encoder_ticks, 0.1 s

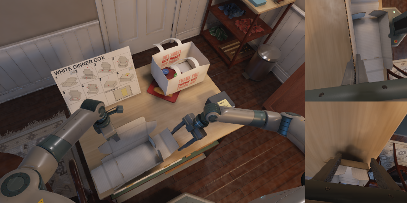R joints 31 37 -60 106 65 -60 139, 489 -53 54, 3 59 -80, -100 -2 -5, 82. L joints 85 41 -107 92 100 -68 -40, 595 223 173, -15 -18 -97, -99 -4 16, 2. Torso joints 917. Base. Camera 225 266 1106, 44 -26 -86, -45 -89 4
2403,2465,1368,3253,2791,1364,3628,82,3015,2519,833,3094,3183,1278,1591,2,917,0,0,2048

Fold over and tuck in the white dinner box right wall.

2340,2435,1371,3407,2524,1331,3835,111,3006,2509,835,3065,3210,1263,1574,0,916,0,0,2048
